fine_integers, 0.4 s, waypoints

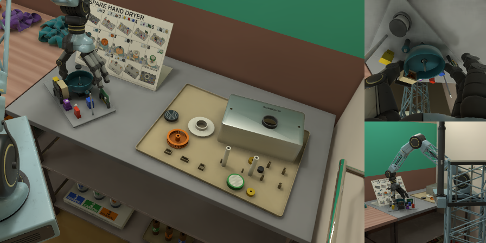R 390 534 926, -13 -31 -94, 78 -62 10, 95, tips 0 -62 176, 30 95 176, 0 57 178, -30 95 176. Base. Camera 196 -561 1823, 37 59 -72, 89 -44 9
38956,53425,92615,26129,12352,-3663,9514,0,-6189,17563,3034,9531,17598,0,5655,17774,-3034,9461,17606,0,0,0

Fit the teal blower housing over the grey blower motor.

38942,53433,92601,26138,12361,-3648,10457,0,-6739,17656,3034,9524,17604,0,6204,17766,-3034,9426,17622,-12,1,1
